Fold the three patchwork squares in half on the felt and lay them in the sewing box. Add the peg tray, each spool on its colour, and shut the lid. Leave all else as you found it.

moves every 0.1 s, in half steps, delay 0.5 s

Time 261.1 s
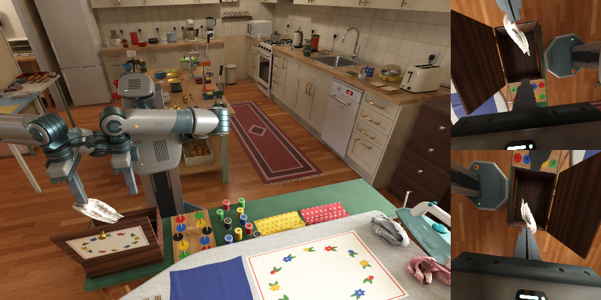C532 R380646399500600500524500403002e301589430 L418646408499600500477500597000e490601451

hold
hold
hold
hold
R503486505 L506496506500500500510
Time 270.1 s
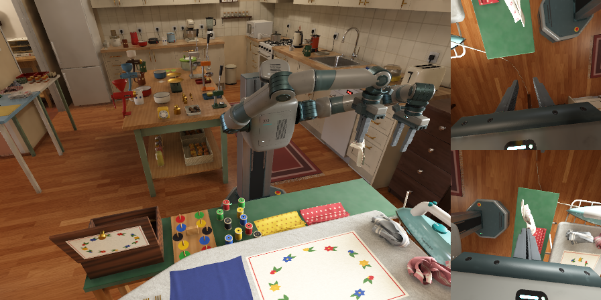C532 R641641475500600500523500403002e554584489 L699662491499600499476500597041e720625566

hold
hold
hold
hold
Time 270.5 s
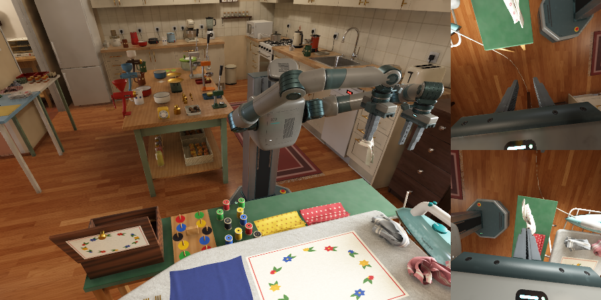C532 R651641478500600500523500403002e565584492 L709662493499600499476500597041e731625569

hold
hold
hold
hold
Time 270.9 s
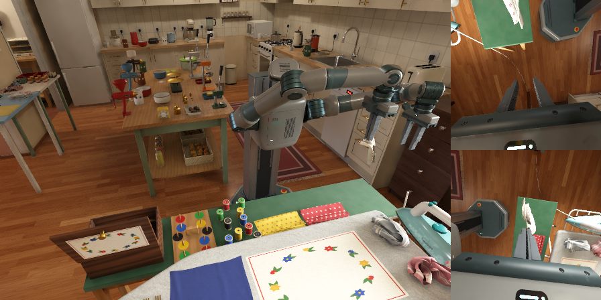C532 R651641478500600500523500403002e567584492 L709662494499600500477500597041e733625570

hold
hold
hold
hold
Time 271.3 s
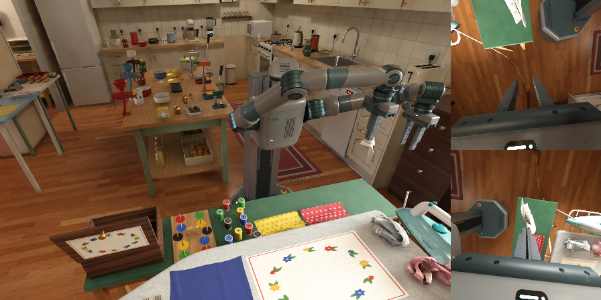C532 R652641478500600500523500403002e567584492 L710662494499600499476500597041e733625570

hold
hold
hold
hold
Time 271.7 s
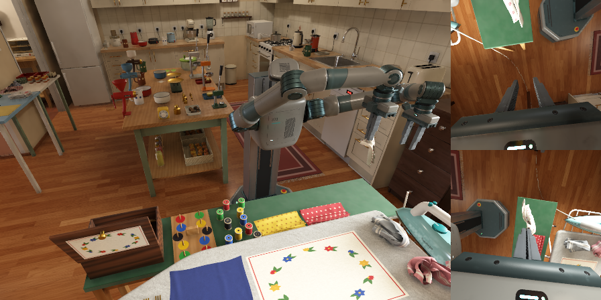C532 R652641478500600500523500403002e567584492 L710662494499600500476500597041e733625570

hold
R498516494 L492502495500500500507
R502538485 L486508490500500500521
R505572471 L478516481
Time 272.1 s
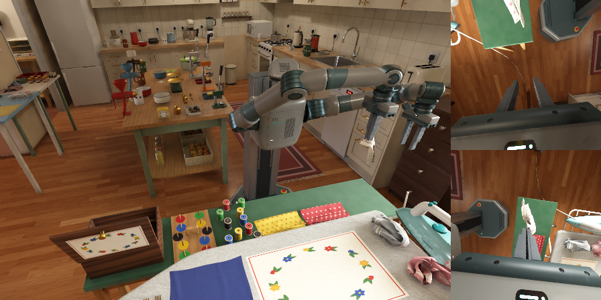C532 R652641478500600500523500403002e567584492 L710662494499600499477500597041e733625570

R507596462 L471524473500498500508
R506610465500498500500 L466530469
R502612470 L460534466
R489600479e495538465 L454536468
R474588486e481526467 L449540468
R459576488e467516467 L446542470
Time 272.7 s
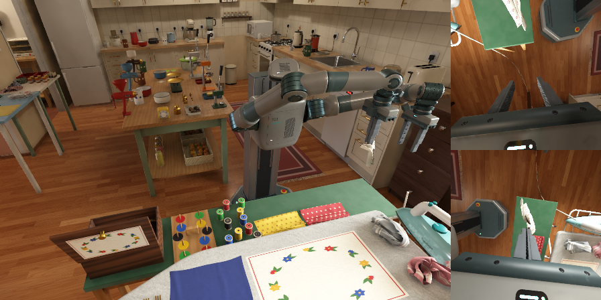C532 R652646476500600500523500403002e568586490 L708663492499600499477500597062e733625568

R450570489 L441542471
R448566488 L441542474
R452566492 L443542477
R456566495 L445542480
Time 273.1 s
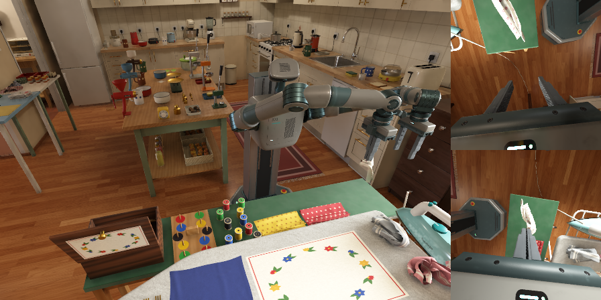C532 R653665470500600500524500403002e568594484 L703669487499600500476500597070e732626563

R460564497 L446540482e487506465
R464562499 L449538483
R467558500 L454536484
R471558499 L460532485
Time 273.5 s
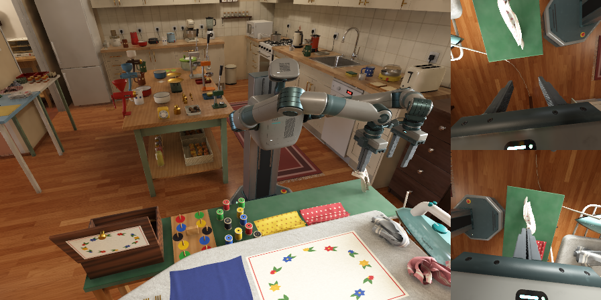C532 R646677468500600500524500403002e562596478 L694676482499600500476500597070e730627557

R477558501e495522484 L463530486
R481558503e499522487 L465530486
R482556505e499522487 L469528489
R486546504e500520488 L475522490
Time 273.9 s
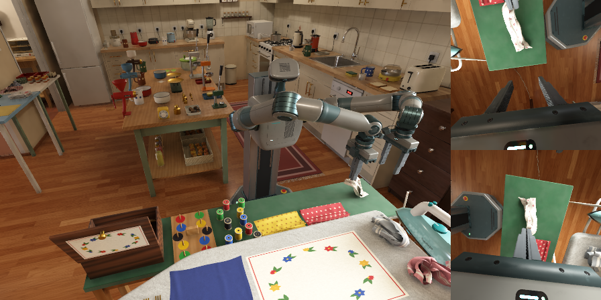C532 R640688467500600500524500403002e557599474 L686683478499600500476500597070e728628551

R488534503 L481516493
L488508496
L494504499
R497500502
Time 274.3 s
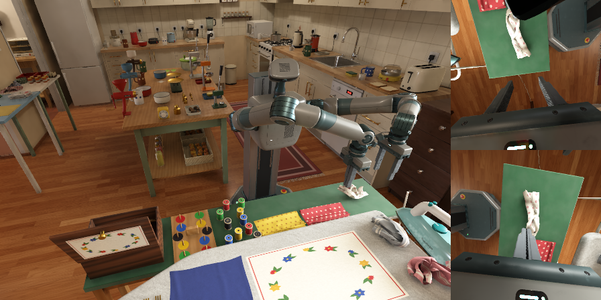C532 R636698467500600500524500403002e555602471 L680689475499600500476500597070e726629546

hold
hold
hold
R498498501501500494500 L493500497500500500492
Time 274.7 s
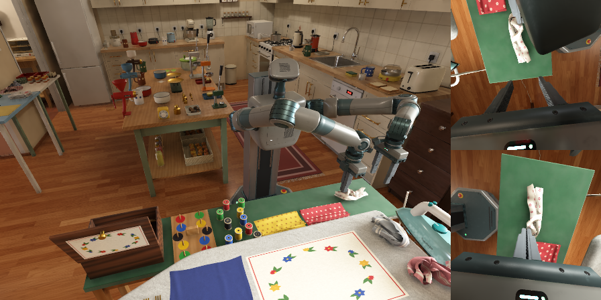C532 R634704467500600500524500403002e555604470 L676692474499600500476500597070e725630544

R498498501504500491500 L487502494500500500474
R498498501504500483500 L478508488
R497498502505500478500 L471514480500500500479
R497498502506500472500 L464520478
R497498502510500470500 L461524475500500500487
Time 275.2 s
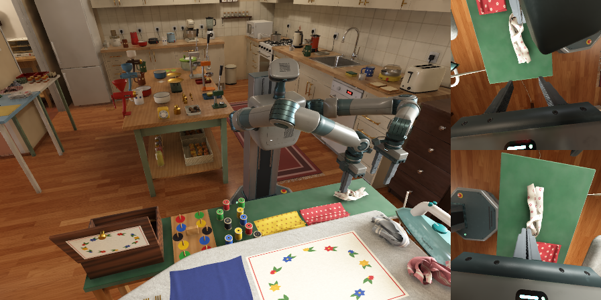C532 R634705467500600500524500403002e555604470 L676693474499600499476500597070e725631544

R496498500510500470500 L460528478
R497498499507500474500 L462532481499500498497e479508463
R498498501505500478500 L464538485e482510469
R499498503505500482500 L467544490500500500495
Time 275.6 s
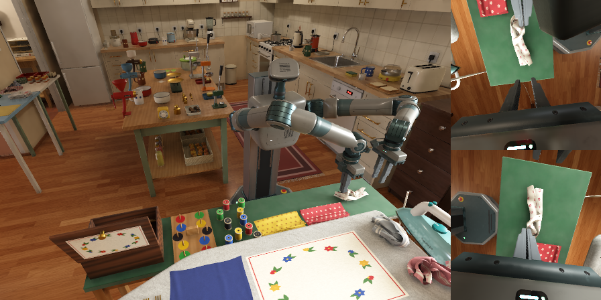C532 R634705467507600502524500403002e550604467 L674694472499600500476500597023e724631541

R499498503505500485500 L471548492500500500500
R498498501504500488500 L475548494
L483542496
L491534501
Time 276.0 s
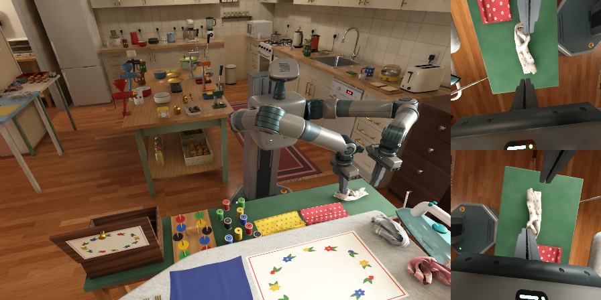C532 R634705467523597506524501403002e539607463 L668699468499600500476500597003e721633535

L497526502
L498520501
L498514501
L498508501
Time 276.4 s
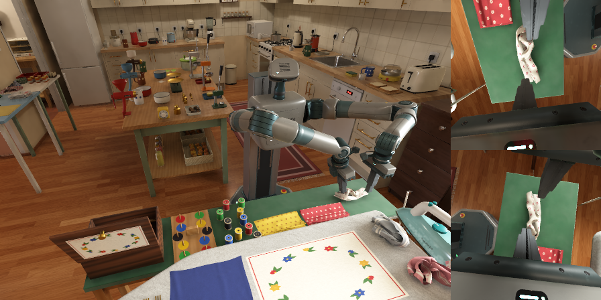C532 R634705467532594509524501403002e533609460 L663707466499600500476500597000e719635531

L498504501
hold
hold
hold
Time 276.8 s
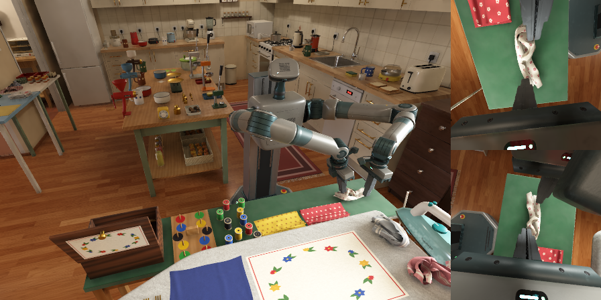C532 R634705467533594509524501403002e532610460 L662712466499600500476500597000e719638530

hold
R500498500
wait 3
R500498500 L499502498
R502498496 L504502495
R506498491 L509504487
R510500486 L516504480
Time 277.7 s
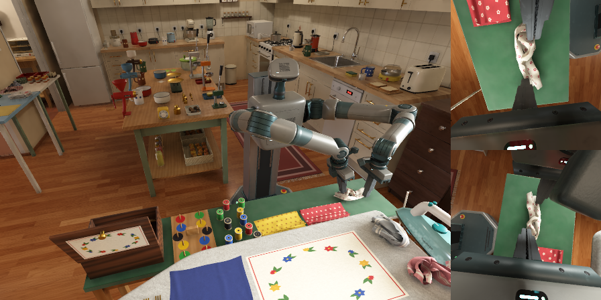C532 R634705467533594509524501403002e532610460 L662713466499600500476500597000e719639530

R514500484 L522502474
R518500479 L527502468
R521498477 L530502465
R522498474 L533502462e494504490
R523498473 L535502461e490498488
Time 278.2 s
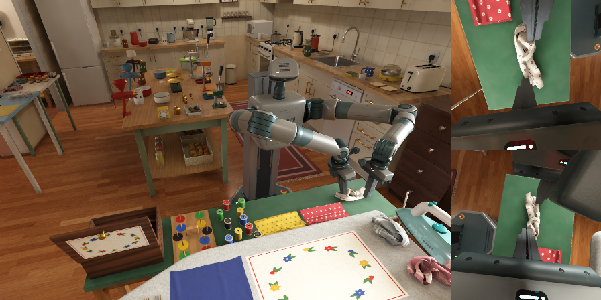C532 R635705466533594509524501403002e533610460 L663713465499600500476500597000e719639530

R523498473 L536502460
R523498473 L535502461
R520496475e523514499 L533502462
R518498477 L529502467
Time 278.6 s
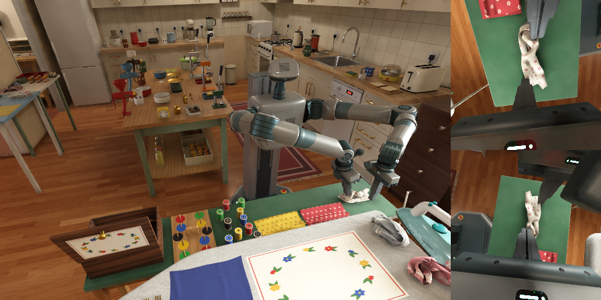C532 R638705463533594510524501403002e535613459 L667713460499600500476500597000e718640529

R514498481 L525502472
R512500485 L519502478
L514502484
R504498495
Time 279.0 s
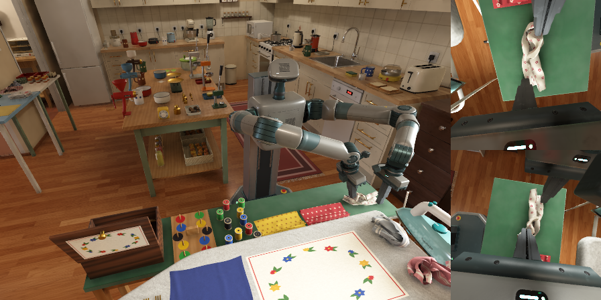C532 R642705458533594510524501403002e538616459 L673713453499600500476499597000e717639527

hold
hold
hold
R495498503 L500504500
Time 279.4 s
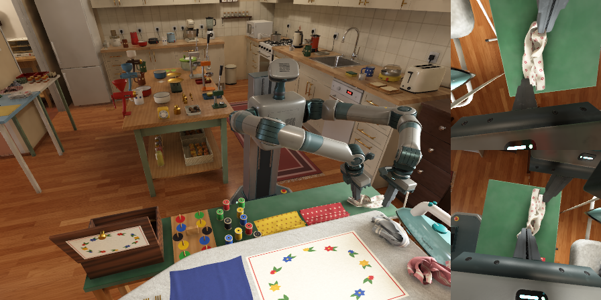C532 R645705455533594510524501403002e541617459 L677713449499600500476500597000e715640525

R494498506
R491498508 L500506500
R489498512
R485500514
R484500515
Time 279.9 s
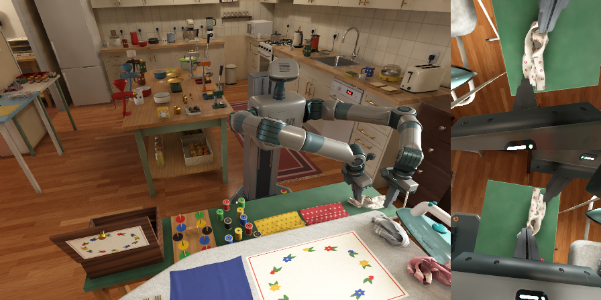C532 R646705455533594509524501403002e542617459 L678713448499600500476500597000e715640525

R483500518
R482500521
R481500522
R477500524
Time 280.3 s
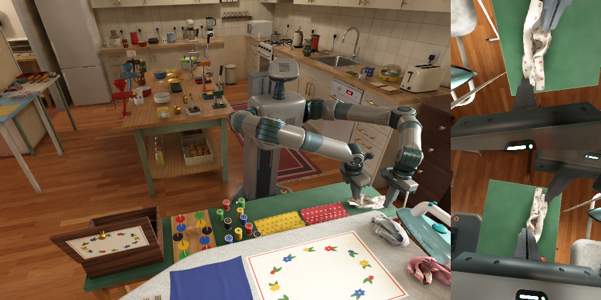C532 R644705456533594509524501403002e541617459 L678713448499600500476500597000e715640525

R477498524
R477498527
R477500527
R478502526
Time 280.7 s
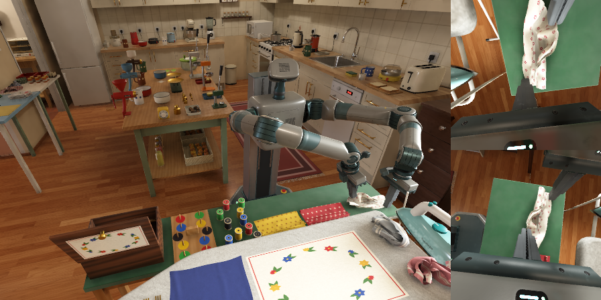C532 R642705459533594509524501403002e538615459 L678713448499600500476500597000e715640525

R479500523
R480500520
R481500519
R484500515
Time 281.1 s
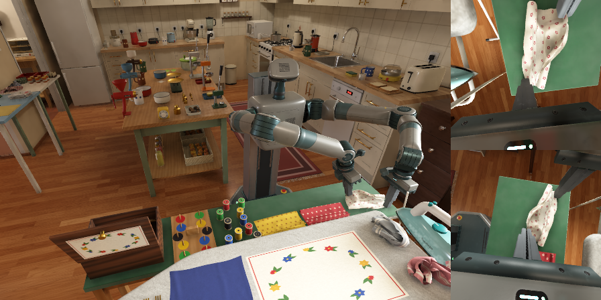C532 R638705463534594509524501403002e536613459 L678713448499600500476500597000e715640525

R489500512
R492500510e499494503
hold
hold
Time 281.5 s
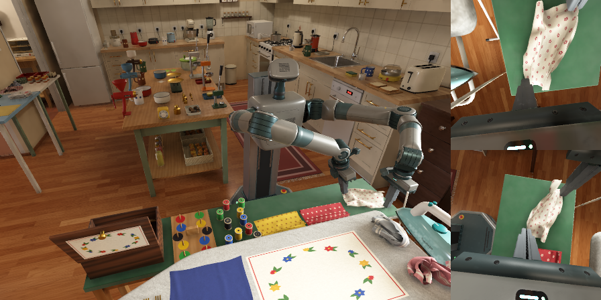C532 R635705466534594509524501403002e533611460 L678713448499600500476500597000e715640525

hold
hold
R497500502
R494500506
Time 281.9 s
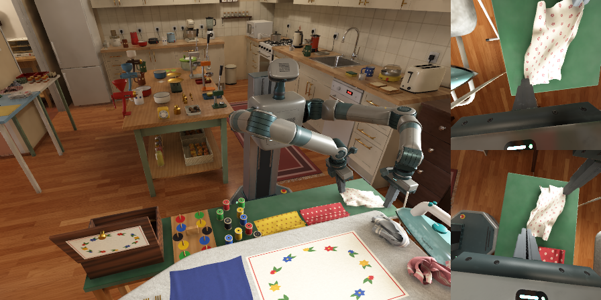C532 R633705468533594509524501403002e532610460 L678713448499600500476500597000e715640525

R491500513
R487500517
R485500521
R483502525
R482502528
R482502528
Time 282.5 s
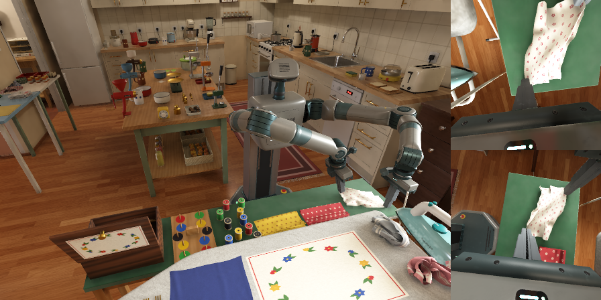C532 R633706469533594509524501403002e532609460 L678713448499600500476500597000e715640525

R484500527
R484500524
R487500520
R488500515
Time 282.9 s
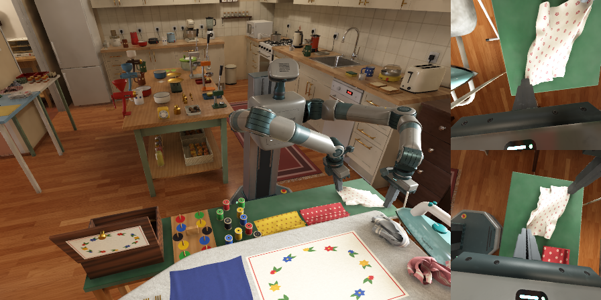C532 R631706472533594509524501403002e531607461 L678713448499600500476500597000e715640525

hold
hold
hold
R499502503 L502506499
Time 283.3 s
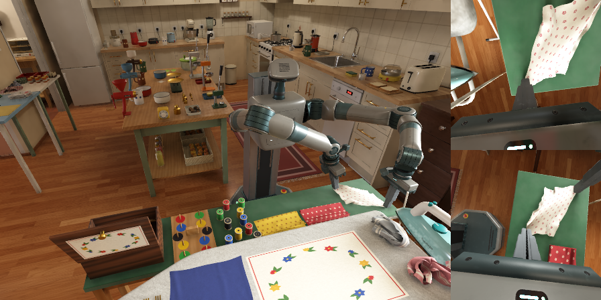C532 R629706476534594509524501403002e530605462 L678713448499600500476500597000e715640525

R501506502 L506506498
R504510502 L510504496
R506512501 L514502496
R506512501 L514500496
R504510502500500500510 L512500497
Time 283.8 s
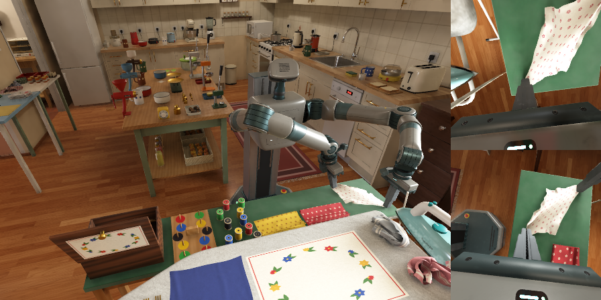C532 R628706478533594509524501403002e529604462 L678713448499600500476500597000e715640525

R502504506500500500506
R500500507500500500510 L504500500
R496498509
R495500510500498500505
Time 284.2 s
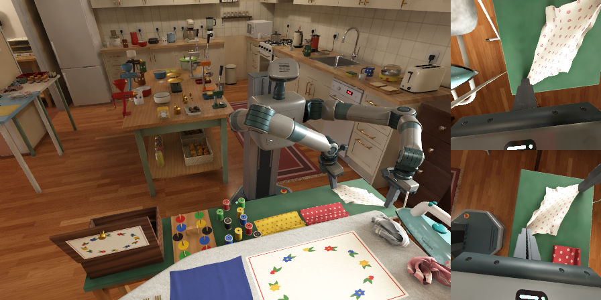C532 R628708478533594509524501403002e531605462 L678713448499600500476500597000e715640525

R495500510
R495496510 L501498502
R494482506499500506500 L499484503
R494466502496500512500 L496470505
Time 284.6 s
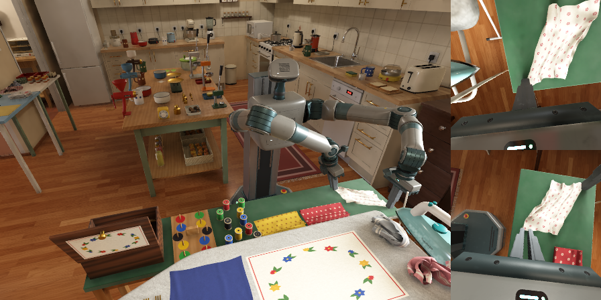C532 R629709478533594509524501403017e532606462 L680713447499600500476500597000e715640525

R495452496493500519500 L491452508
R495448492492500524505 L490444514500500500510
R498458482492500524500e544472524 L486448530500500500509
R500474469494500525509 L483460548500500500520
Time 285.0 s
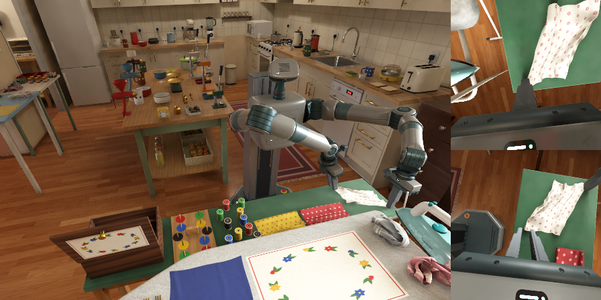C532 R629709479533594510525501403022e532605462 L680713447499600500476500597000e715640525

R507486451493500523500 L477470576e528482544
R513492435493500523510 L471476599500500500516e535484556
R517494425492500521500 L466480614e538484564
R517494423493500519504 L467482616500500500508
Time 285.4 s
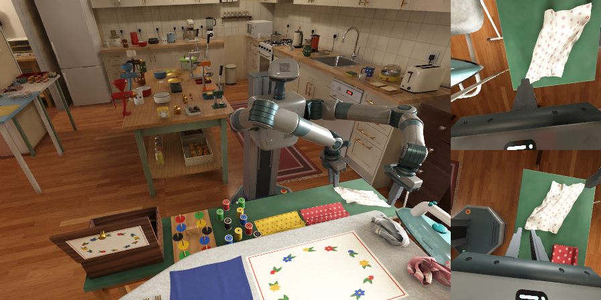C532 R628703479525597507525500403027e535601465 L680707448499600500476500597005e716638526

R514496437495502515500 L472486601
R509496451496502512500 L478490578
R505498471497500507500 L485494547503500501500
L490496525
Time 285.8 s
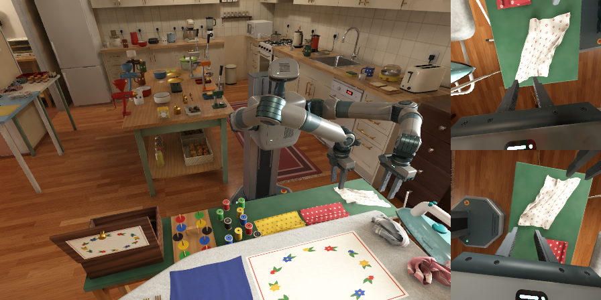C532 R629700472511599503525500403046e542599468 L676702458499600499476501597042e720634533

hold
R497498499
hold
hold
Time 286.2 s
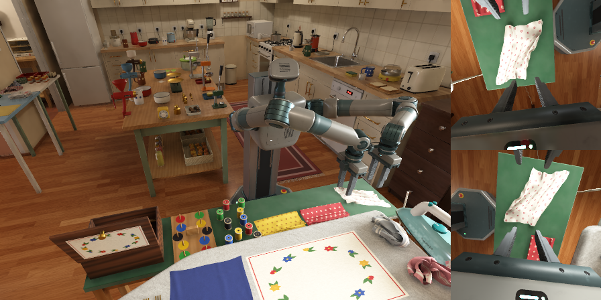C532 R632699461502600501524500403050e550603468 L672699475500600498476502597050e725633542

hold
R508512495500500500475 L499512491500500500475
R520526487500500500460 L501528483500500500460
R529544482500500500460 L501546476500500500460
R529552479500500500460 L503554475500500500480
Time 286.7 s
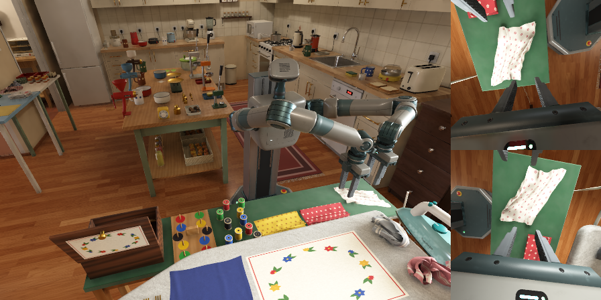C532 R633699459500600500524500403050e552604468 L671699478499600499476500597050e726633543

R522548486 L500548481
R510540494499500498470 L499540491
R502530499 L497530499
R498526501 L497526502e500512496
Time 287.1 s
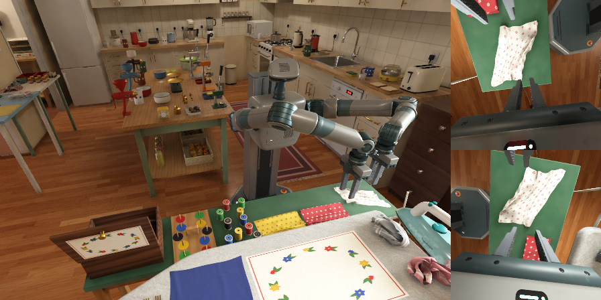C532 R634702458500600500524500403050e553605468 L671702476499600500476500597009e725634543

R498520501 L497518502e501508497
R498514501 L498514501e497502495
R498508501 Le497502495
hold
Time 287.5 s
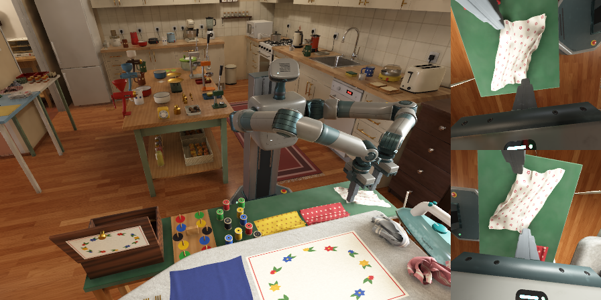C532 R638710455500600500524500403000e558612467 L672710473499600500476500597000e725638540

R498502497 L498504504
R498502494 L498504508
R500502486 L496504517
R499502477 L494504525
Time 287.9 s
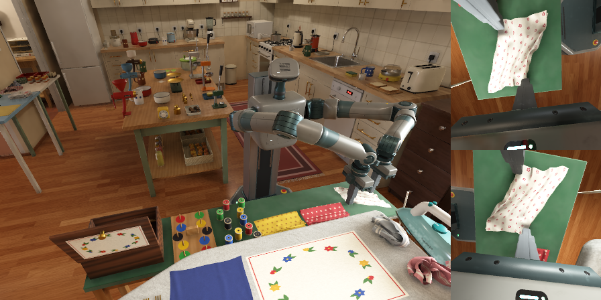C532 R638713455500600500524500403000e559614466 L672713473499600500476500597000e725639540

R501502468 L493504533
R500502462e511516498 L492504540
R501502457e511518498 L493504545
R501502452 L492504548
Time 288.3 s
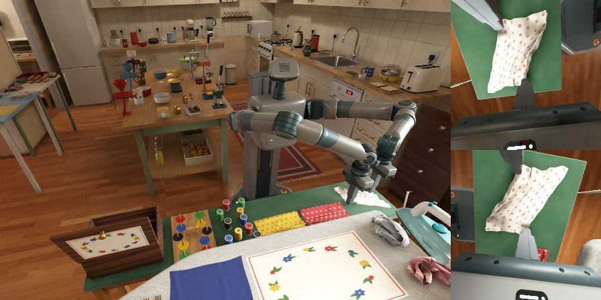C532 R638713455501600500524500403000e559615466 L672713473499600499476501597000e725639540

R502502451 L491504549
R501502450 L492504550
R501502452 L491504549
R500502455 L492504548
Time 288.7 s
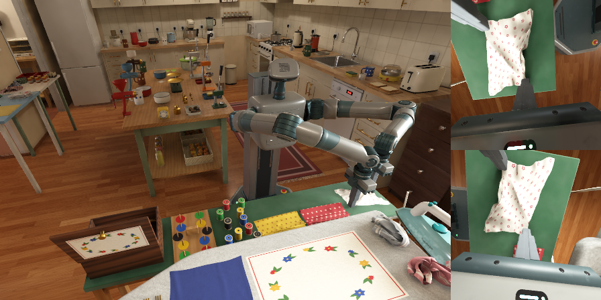C532 R639713450501600501524500403000e559617465 L671713478499600499476501597000e726639542

R500502460 L492504543
R499502465 L493504538
R499502472 L493504530
R499500479 L496502524
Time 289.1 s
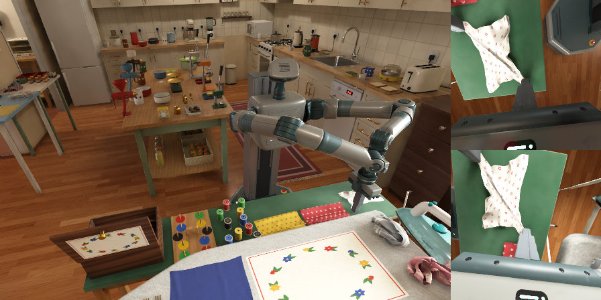C532 R640713443501600501524501403000e560619465 L670713485499600498476502597000e728639547

R500488488 L496492517
R498474494 L498478511
R497456499 L499460506
R496444505497500499510 L500446500500500500510e496474500
